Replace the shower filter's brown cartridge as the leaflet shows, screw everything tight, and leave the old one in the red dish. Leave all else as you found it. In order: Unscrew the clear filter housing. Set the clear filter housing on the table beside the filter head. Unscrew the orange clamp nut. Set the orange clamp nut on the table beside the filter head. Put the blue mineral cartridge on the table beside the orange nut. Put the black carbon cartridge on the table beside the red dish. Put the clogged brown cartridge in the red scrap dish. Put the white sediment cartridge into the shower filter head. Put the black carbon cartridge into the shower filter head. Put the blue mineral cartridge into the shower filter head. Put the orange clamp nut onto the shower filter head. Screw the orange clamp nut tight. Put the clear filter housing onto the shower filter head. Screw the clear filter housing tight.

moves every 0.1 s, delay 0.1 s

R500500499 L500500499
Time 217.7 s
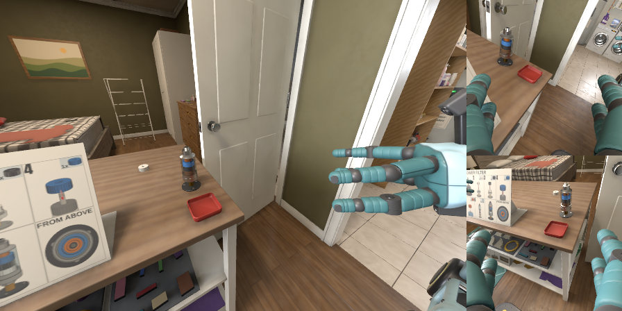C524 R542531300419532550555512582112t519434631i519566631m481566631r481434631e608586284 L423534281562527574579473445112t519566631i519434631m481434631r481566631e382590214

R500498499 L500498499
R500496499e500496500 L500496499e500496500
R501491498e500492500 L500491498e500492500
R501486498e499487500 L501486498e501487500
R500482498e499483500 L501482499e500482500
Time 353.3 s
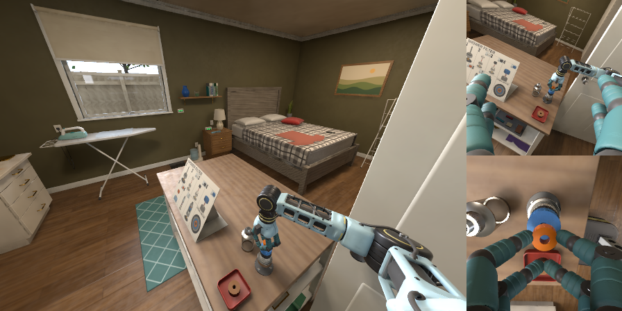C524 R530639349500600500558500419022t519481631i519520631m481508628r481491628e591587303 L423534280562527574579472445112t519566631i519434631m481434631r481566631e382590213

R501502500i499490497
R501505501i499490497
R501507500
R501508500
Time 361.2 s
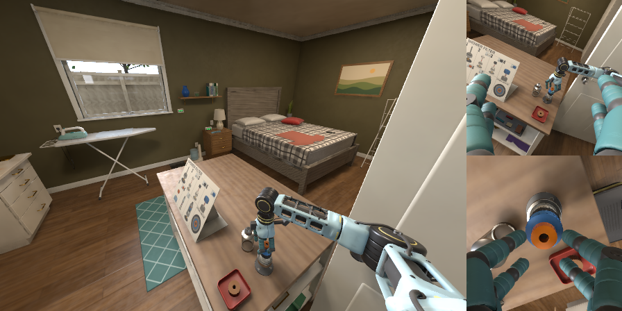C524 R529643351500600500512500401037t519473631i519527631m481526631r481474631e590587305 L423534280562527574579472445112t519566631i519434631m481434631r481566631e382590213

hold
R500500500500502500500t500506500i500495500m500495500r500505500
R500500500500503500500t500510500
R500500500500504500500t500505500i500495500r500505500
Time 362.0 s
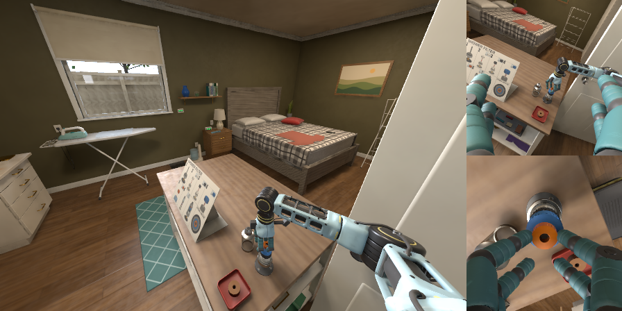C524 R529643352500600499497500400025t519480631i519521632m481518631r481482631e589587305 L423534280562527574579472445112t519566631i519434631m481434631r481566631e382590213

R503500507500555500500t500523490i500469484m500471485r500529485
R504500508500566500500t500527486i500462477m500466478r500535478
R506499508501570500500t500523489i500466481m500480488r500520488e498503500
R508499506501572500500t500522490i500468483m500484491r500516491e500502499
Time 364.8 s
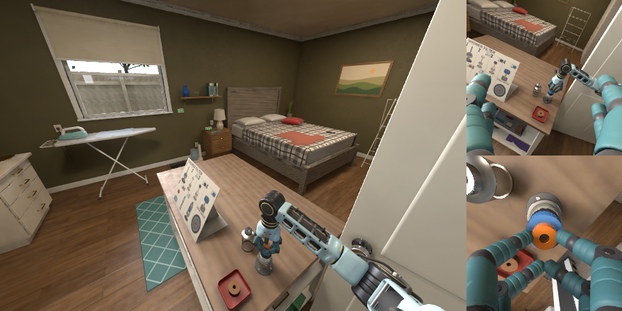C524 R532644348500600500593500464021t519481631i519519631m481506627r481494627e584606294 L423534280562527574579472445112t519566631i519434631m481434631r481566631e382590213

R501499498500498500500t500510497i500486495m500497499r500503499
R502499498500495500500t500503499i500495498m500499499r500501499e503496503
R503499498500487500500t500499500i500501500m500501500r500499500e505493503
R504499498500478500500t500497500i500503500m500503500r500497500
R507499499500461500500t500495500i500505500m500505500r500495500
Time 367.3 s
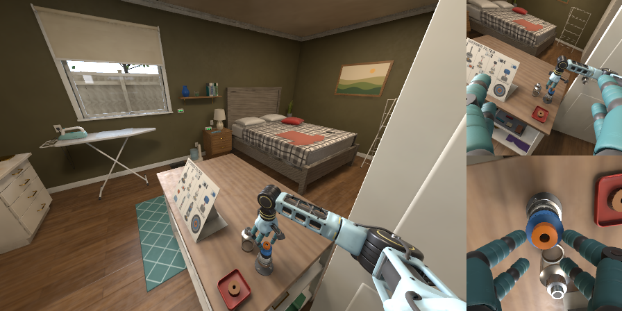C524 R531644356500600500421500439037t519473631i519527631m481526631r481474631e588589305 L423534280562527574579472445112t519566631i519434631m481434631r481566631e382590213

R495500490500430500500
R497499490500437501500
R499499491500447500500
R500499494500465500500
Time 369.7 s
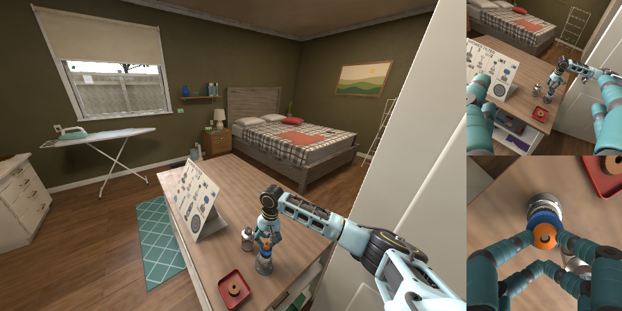C524 R535644356499600500403499524020t519483630i519519631m481504626r481494626e590590303 L423534280562527574579472445112t519566631i519434631m481434631r481566631e382590213

R510499494500572500500t500517494i500473489m500490495r500511495
R508499492500571500500i500474489m500491495r500510495
R507500491500571500500t500516494i500476489m500492496r500509495
R505500490500572500500t500515495i500478491m500494497r500507497
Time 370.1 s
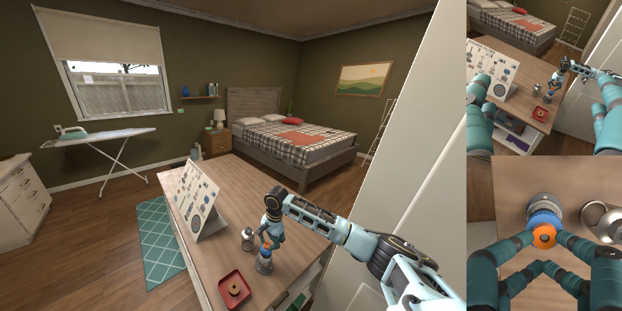C524 R538644354499600500454499589021t519482631i519519631m481505626r481493627e593591300 L423534280562527574579472445112t519566631i519434631m481434631r481566631e382590213

R503500489500572500500t500513495i500480492m500496498r500505497
R500500489500572500500t500513496i500481493m500497499r500504498
R498500489499572500500t500512496i500483494m500498499r500503499
R496500490499572500500
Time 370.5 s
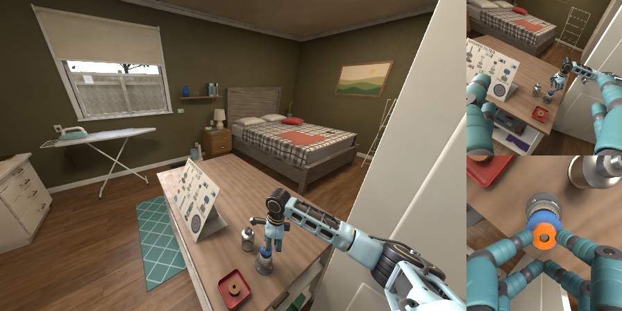C524 R538644351500600501537500593021t519481631i519519631m481505626r481493627e593594297 L423534280562527574579472445112t519566631i519434631m481434631r481566631e382590213

R494500491500572500500t500512496i500484494m500498499r500502499e493513496
R492500492500572500500t500511496m500499499e491514497
R491500494500572500500i500485495m500499500r500502499
R491500496500571500500
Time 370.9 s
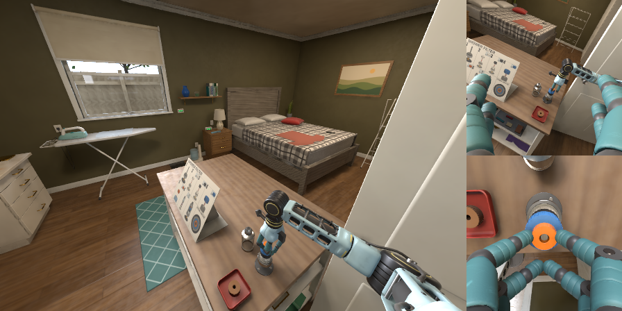C524 R535644348500600500594500533021t519481631i519519631m481506627r481492627e590599296 L423534280562527574579472445112t519566631i519434631m481434631r481566631e382590213

R491500498500564500500m500498499
R493500499500553500500t500512496i500484494m500497499r500503499
R496500499500534500500
R498500499500517500500
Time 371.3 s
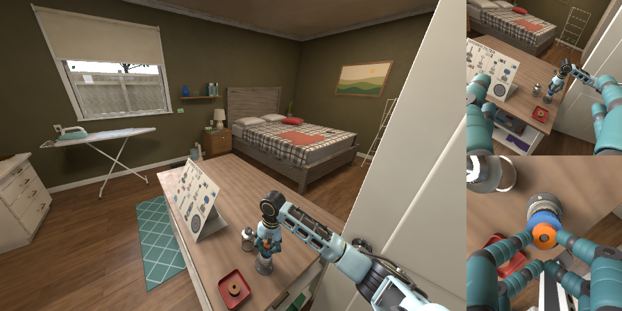C524 R533644348500600500595500469021t519481631i519519631m481506627r481492627e586604295 L423534280562527574579472445112t519566631i519434631m481434631r481566631e382590213

Rt500510497i500486495m500499500r500501499
Rt500511496i500485494m500499499r500502499
Ri500484494m500498499
R501499499500500500500
R501499499500499500500t500506499i500492498m500499500r500501500
R501499498500497500500t500500501i500500501m500500501r500499500
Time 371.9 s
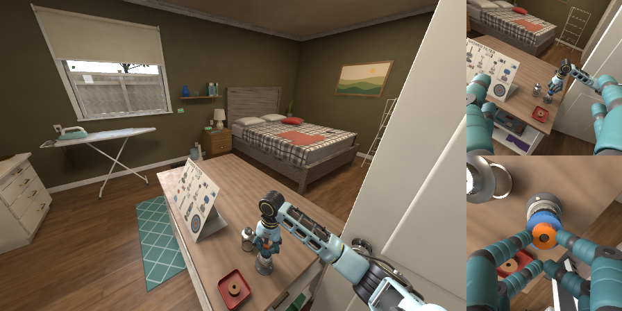C524 R532644348500600500593500464021t519481631i519519631m481506627r481492627e585605295 L423534280562527574579472445112t519566631i519434631m481434631r481566631e382590213

R502499498500491500500t500498500i500502500m500502500r500498500
R503500498500484500500t500496499i500504499m500504500r500496500
R505500498500469500500t500492499i500508499m500514501r500489501
R508500499500452500500t500492500m500516503r500487503
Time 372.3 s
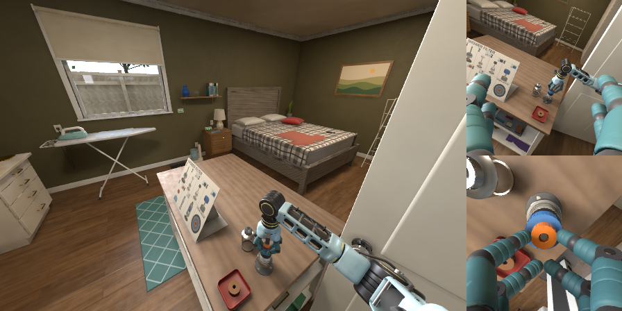C524 R533644348500600500597500476028t519478631i519522631m481508627r481489628e586604295 L423534280562527574579472445112t519566631i519434631m481434631r481566631e382590213

R510499501500438500500t500497500i500504500m500514503r500487503
R511499502500431500500m500509502r500491502
R511499504500429500500i500499500m500506501
R510500506500428500500
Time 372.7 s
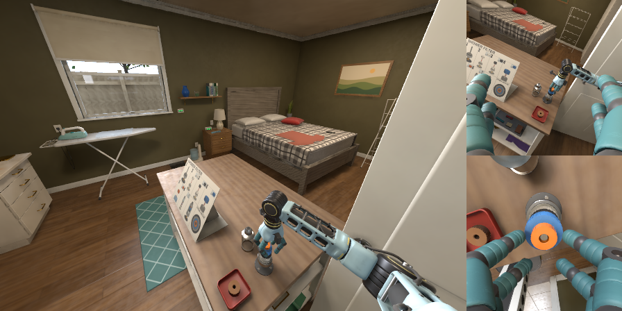C524 R536644348501600500589499546038t519473631i519527631m481524630r481476630e591598296 L423534280562527574579472445112t519566631i519434631m481434631r481566631e382590213

R508499508500428500500
R505499509500427500500r500499500
R503499510500427500500
R501500510499428500500
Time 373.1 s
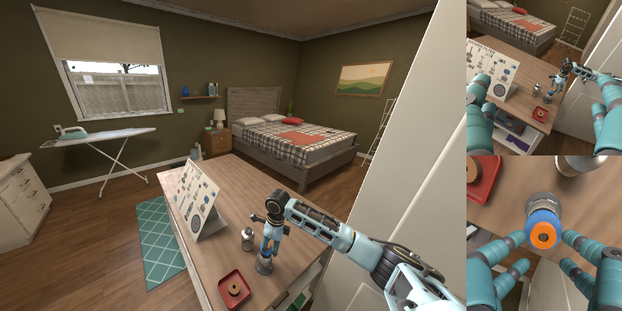C524 R538644351500600501523499597037t519473631i519527631m481526630r481474631e593593298 L423534280562527574579472445112t519566631i519434631m481434631r481566631e382590213

R499499510500428500500
R496499509500428500500
R494499508500427500500
R492499506500427500500
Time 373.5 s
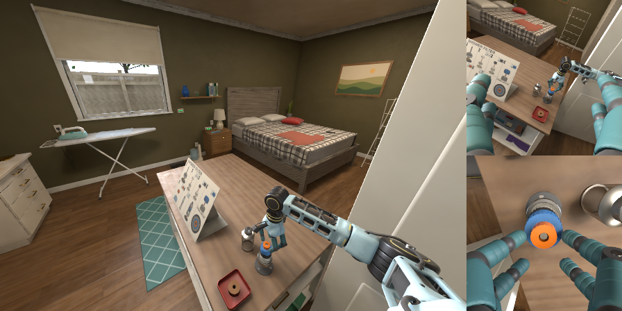C524 R537644355500600500441500581037t519473631i519527631m481526630r481474631e591591301 L423534280562527574579472445112t519566631i519434631m481434631r481566631e382590213

R490499504500427500500
R490500502500428500500
R489500500500428500500
R489499498500428500500
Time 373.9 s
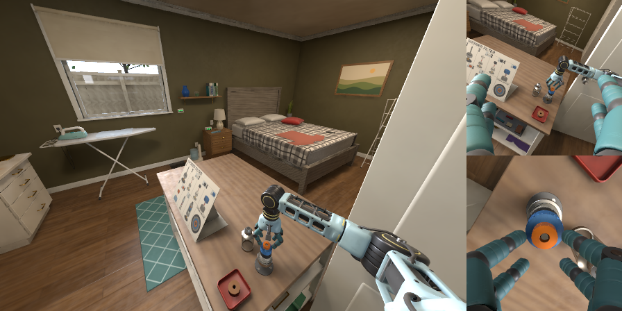C524 R534644356500600500400500508037t519473631i519527631m481526630r481474631e589590303 L423534280562527574579472445112t519566631i519434631m481434631r481566631e382590213

R490499496500428500500
R491499493500428500500
R493499491500427500500
R495499489500427501500
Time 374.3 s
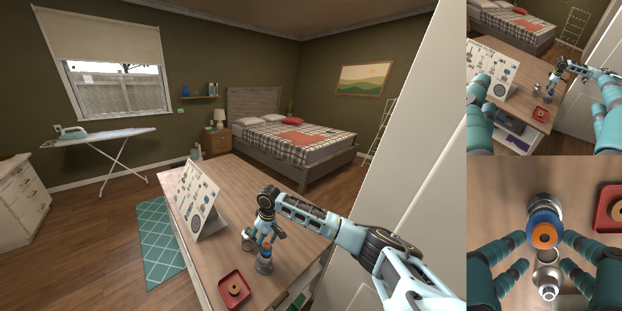C524 R531644355500600500429500430037t519473631i519527631m481526630r481474631e588588305 L423534280562527574579472445112t519566631i519434631m481434631r481566631e382590213

R496499489500432501500
R498500490500440500500
R500500493500456500500
R501500495500475500500
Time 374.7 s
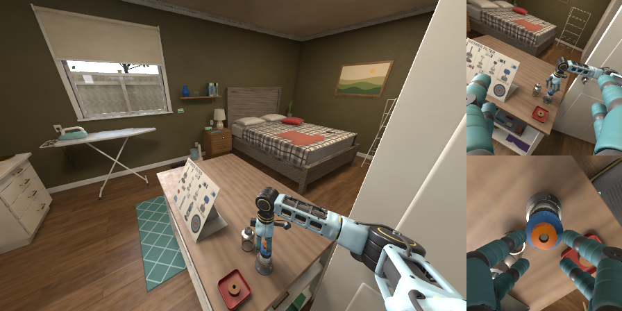C524 R529644352500600500499500400037t519473631i519527631m481526630r481474631e590587305 L423534280562527574579472445112t519566631i519434631m481434631r481566631e382590213

hold
R500499499500497500500
R500499499
hold
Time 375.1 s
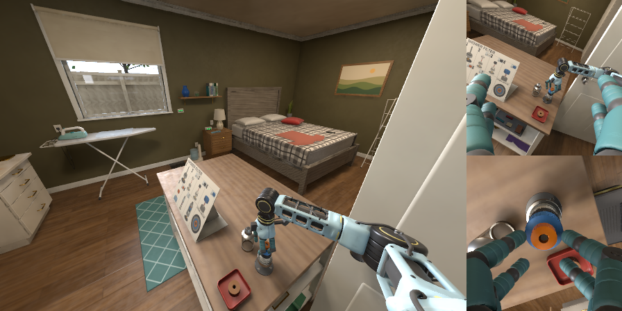C524 R529644351500600500514500401037t519473631i519527631m481526630r481474631e590587305 L423534280562527574579472445112t519566631i519434631m481434631r481566631e382590213

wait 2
Rt500511500i500489500m500489500r500511500
R500499499500501500500
Rt500508500i500492500m500492500r500507500
Rt500507497i500488496m500489496r500511496
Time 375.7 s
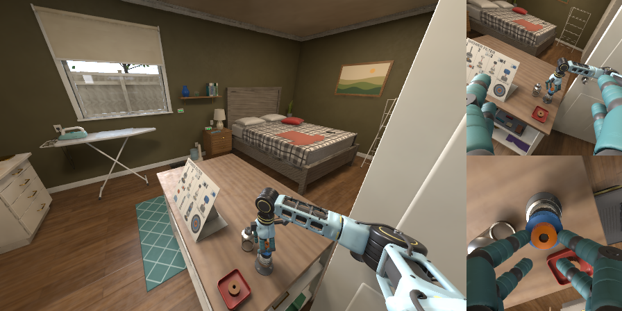C524 R529644351500600500513499401023t519480631i519520631m481518631r481482631e590587305 L423534280562527574579472445112t519566631i519434631m481434631r481566631e382590213

R500499499500501500500t500518491i500471486m500475487r500525487
Rt500528484i500459473m500464475r500537475
Ri500459473m500471479r500530479
R500499499500502500500t500529485i500457471m500473481r500527481
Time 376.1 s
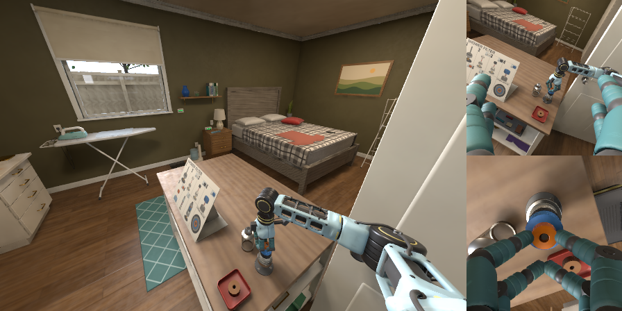C524 R529644351500600499513499401020t519482630i519519631m481505625r481495625e590587305 L423534280562527574579472445112t519566631i519434631m481434631r481566631e382590213

R500499500500509500500
R501499501501519500500
R501499504501537500500e497500502
R502499507500553500500
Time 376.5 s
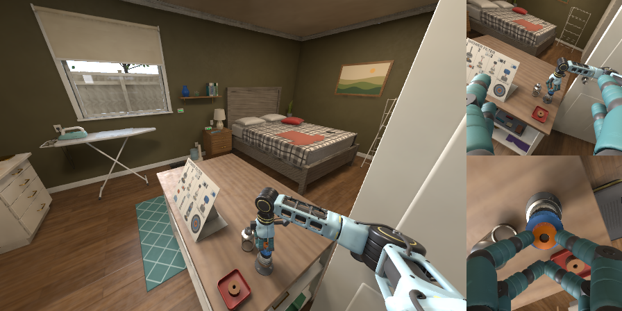C524 R529644352500600499499499400020t518482630i519519631m481505626r481495626e589587305 L423534280562527574579472445112t519566631i519434631m481434631r481566631e382590213

R504498508500564500500
R506498507500568500500
R508499506500569500500
R509499505500569499500
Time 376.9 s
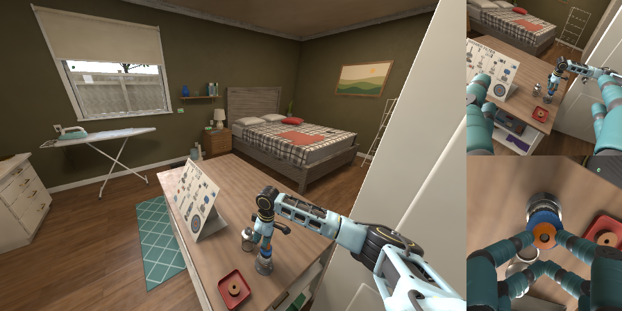C524 R531644355499600499432499427020t518482630i519519631m481505626r481495626e589588304 L423534280562527574579472445112t519566631i519434631m481434631r481566631e382590213

R510498503500569499500
R510498501500569499500
R511498499501569500500
R511498497501569500500
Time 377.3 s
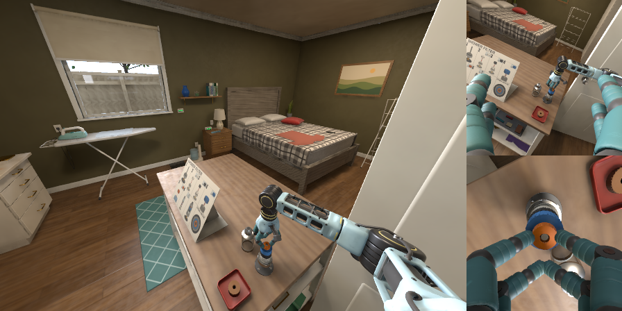C524 R534644356499600500400499500020t518482630i519519631m481505626r481495626e590590303 L423534280562527574579472445112t519566631i519434631m481434631r481566631e382590213

R510498495500569500500
R509498493499569500500
R507498491499570500500
R506498490500570500500
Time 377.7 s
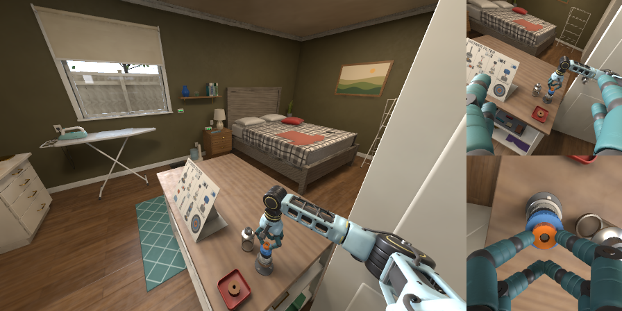C524 R537644355499600500432499573020t518482630i519519631m481505626r481495626e592591300 L423534280562527574579472445112t519566631i519434631m481434631r481566631e382590213

R504498489500569500500
R502498489500569500500e503504495
R500498489499569500500
R498498489499568500500
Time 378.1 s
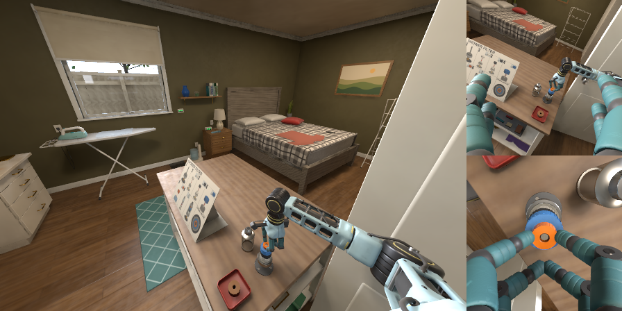C524 R538644352500600501507499600020t518482630i519518631m481505626r481495626e594592298 L423534280562527574579472445112t519566631i519434631m481434631r481566631e382590213

R496498490500563500500
R496498492500557500500
R496498494500548500500
R496498495500540501500
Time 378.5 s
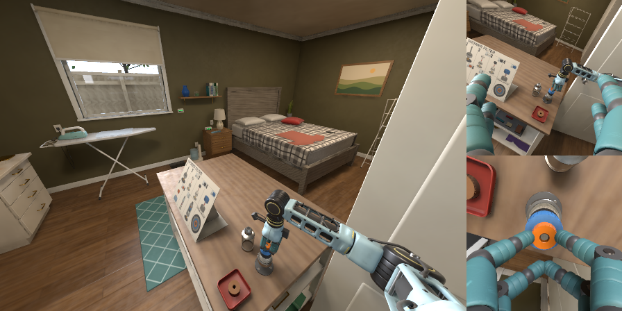C524 R537644349501600500572499569020t518482630i519518631m481505626r481495626e592596296 L423534280562527574579472445112t519566631i519434631m481434631r481566631e382590213

R497498496500533500500
R497498497500528501500
R498498498500519500500
hold
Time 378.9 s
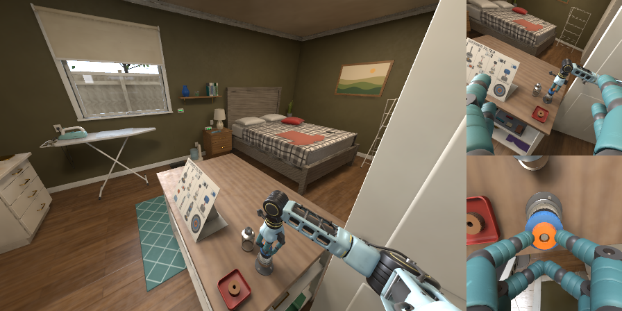C524 R535644348500600500593500537020t518482630i519518631m481505626r481495626e591598296 L423534280562527574579472445112t519566631i519434631m481434631r481566631e382590213

hold
Ri500457469r500527480
hold
hold
R500498498501506501500
